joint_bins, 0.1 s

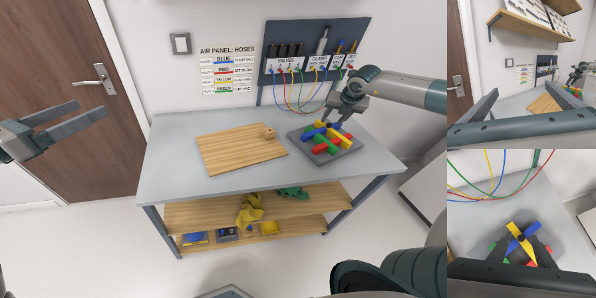R joints 102 77 -110 91 -110 66 59, 621 -674 100, 35 -27 -90, -62 -78 0, 55. L joints 28 30 6 132 -109 67 6, 601 188 334, 68 -73 -7, -71 -68 18, 128. Torso joints 656. Base. Camera 133 -25 584, 67 -20 -71, -29 -96 0

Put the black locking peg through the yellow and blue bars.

139 134 125 137 129 136 128 159 128 128 128 128 128 128 128 255 128 128 128 128
